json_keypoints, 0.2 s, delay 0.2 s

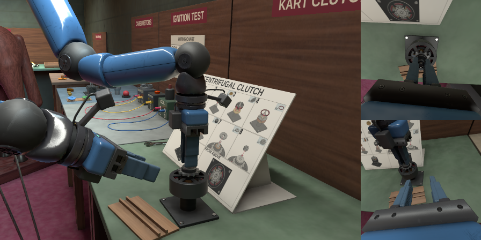R 529 -25 1006, 54 69 -48, 79 -62 0, 44. L 572 130 969, -1 1 -100, 55 -83 -1, 16. Base. Camera 744 -509 1234, -28 93 -25, 96 30 2
{"right": {"points": [463.2, -107.5, 1063.4, 503.3, -5.2, 1005.5, 553.7, -44.9, 1005.8]}, "left": {"points": [572.6, 129.3, 1089.2, 581.7, 115.2, 969.1, 561.9, 145.0, 969.4]}, "base": [0.0, 0.0, 0.000]}

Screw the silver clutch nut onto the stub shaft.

{"right": {"points": [463.3, -107.3, 1063.6, 503.4, -5.2, 1005.5, 553.8, -44.9, 1005.7]}, "left": {"points": [572.8, 129.9, 1089.0, 573.7, 114.3, 969.0, 570.3, 146.0, 969.0]}, "base": [0.0, 0.1, 0.000]}
